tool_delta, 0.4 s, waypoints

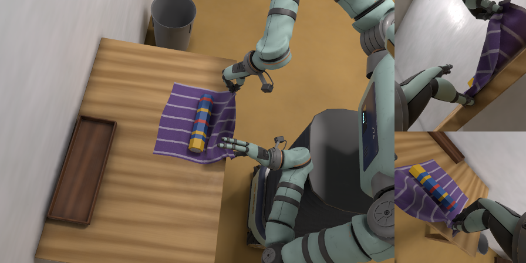R 189 912 538, 17 98 -4, -96 18 22, 0, tips 13 34 105, 19 43 106, 3 38 105. L 180 981 362, -84 55 6, 54 84 -4, 81, tips 17 -16 108, 22 -120 82, 3 -123 91. Base. Camera 1762, 8 91 40, 100 -9 0

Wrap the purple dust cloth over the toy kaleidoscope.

R500500500500500500500t505535480i495475486m501490494 L500487497500500500500t500500500i500500501m500500500 B500500500
